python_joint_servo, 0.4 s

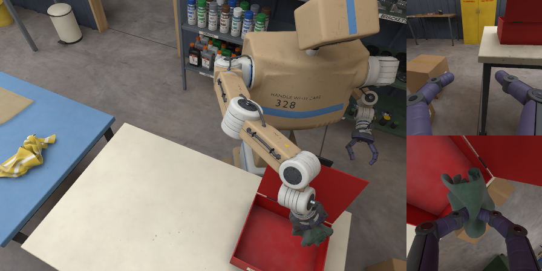R joints 109 4 -107 47 -66 42 38, 517 -47 241, 1 47 -88, -27 85 45, 3, tips 0 -11 143, 0 8 143. L joints -56 -4 41 122 -52 26 97, 200 316 72, 93 -33 -17, -33 -94 2, 58, tips 0 38 146, 0 -37 147. Torso joints 515. Base. Camera 755 -390 1025, -59 3 -80, 4 100 1
right.servo_j([1.903, 0.076, -1.859, 0.825, -1.157, 0.740, 0.672])
right.gripper.move(0.003)
right.move_thumb(0.000, -0.011, 0.143)
right.move_index(0.000, 0.008, 0.143)
left.servo_j([-0.982, -0.076, 0.722, 2.129, -0.916, 0.457, 1.686])
left.gripper.move(0.058)
left.move_thumb(0.000, 0.038, 0.146)
left.move_index(0.000, -0.037, 0.147)
torso.move(0.515)
base.move(0.000, 0.000, 0.000)

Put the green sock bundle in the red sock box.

right.servo_j([1.903, 0.072, -1.862, 0.819, -1.156, 0.742, 0.673])
right.gripper.move(0.000)
right.move_thumb(0.000, 0.014, 0.129)
right.move_index(0.000, -0.026, 0.119)
left.servo_j([-0.979, -0.073, 0.723, 2.125, -0.916, 0.457, 1.688])
left.move_thumb(0.000, 0.039, 0.146)
left.move_index(0.000, -0.037, 0.146)
base.move(0.000, 0.005, 0.005)
